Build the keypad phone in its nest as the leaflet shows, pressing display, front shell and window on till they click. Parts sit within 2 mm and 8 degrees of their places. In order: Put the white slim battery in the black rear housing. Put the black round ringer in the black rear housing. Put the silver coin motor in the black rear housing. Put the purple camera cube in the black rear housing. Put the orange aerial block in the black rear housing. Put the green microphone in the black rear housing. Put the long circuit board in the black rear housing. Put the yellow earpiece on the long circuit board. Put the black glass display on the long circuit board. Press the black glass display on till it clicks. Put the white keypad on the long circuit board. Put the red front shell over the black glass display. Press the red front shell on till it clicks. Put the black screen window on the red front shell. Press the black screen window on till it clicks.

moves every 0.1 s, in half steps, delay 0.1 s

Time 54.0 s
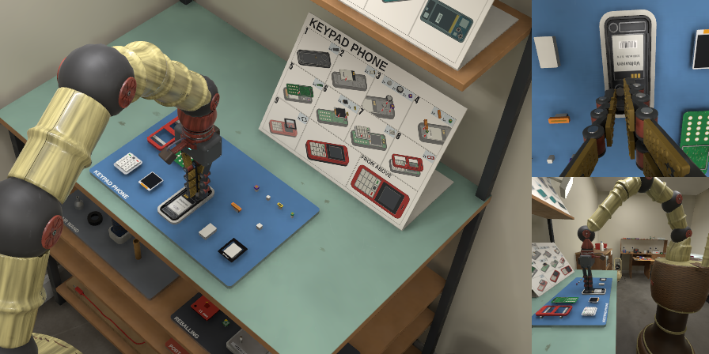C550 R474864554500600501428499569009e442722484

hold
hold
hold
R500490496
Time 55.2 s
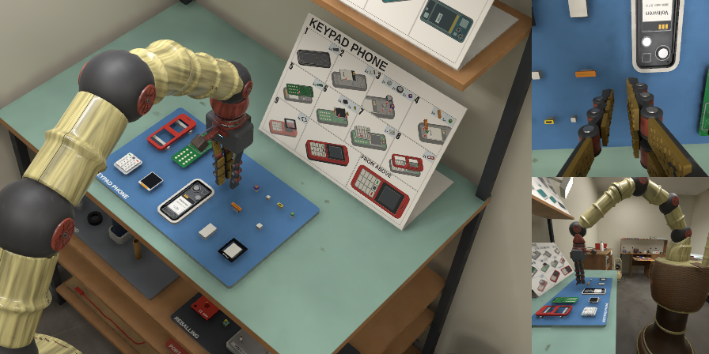C550 R492858558500600500428500569018e449724483

R570508513
R545512507
R525512502
R509506499
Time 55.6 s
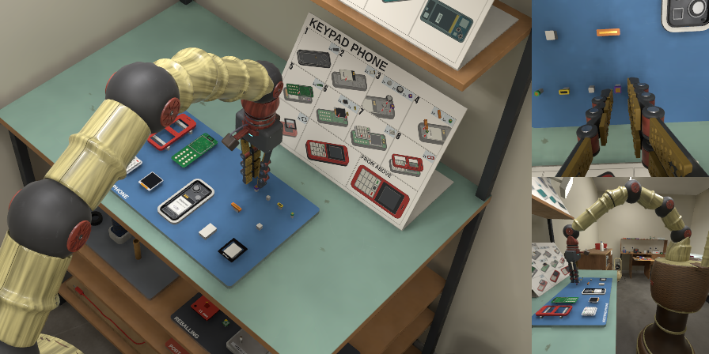C550 R505861561500600500428500569018e457732486

hold
R499496497
hold
R499498497
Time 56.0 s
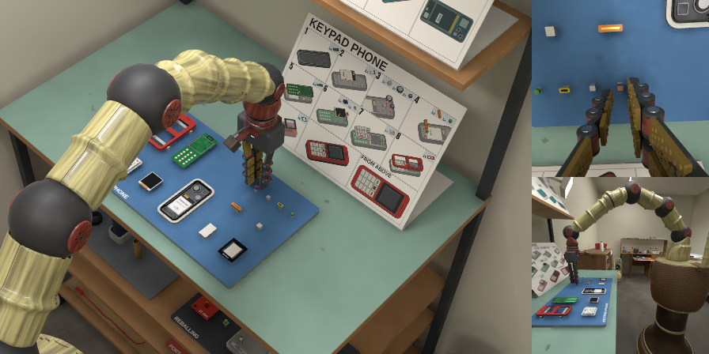C550 R505861561500600501428500569018e458733486

R499502497
R500508496
R500510496
R499508497
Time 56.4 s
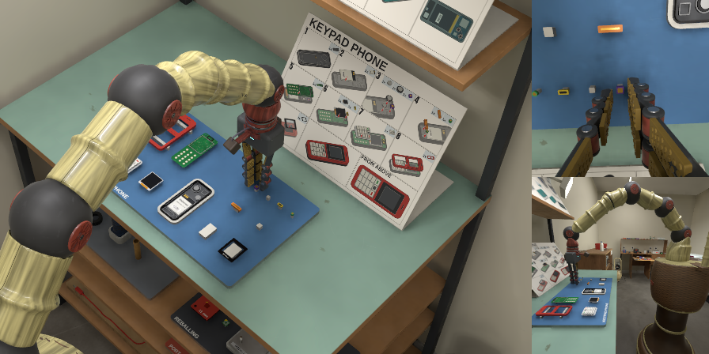C550 R505863561500600501428500569018e458733486

hold
R499498497
R501496496502500501490
hold
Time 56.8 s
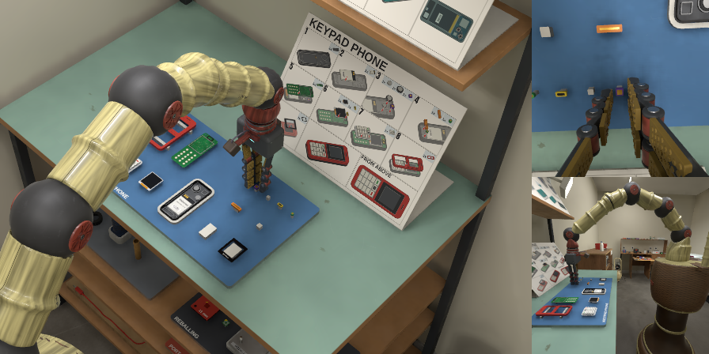C550 R505864561500600501428500569018e458734487

hold
R499496497
hold
hold
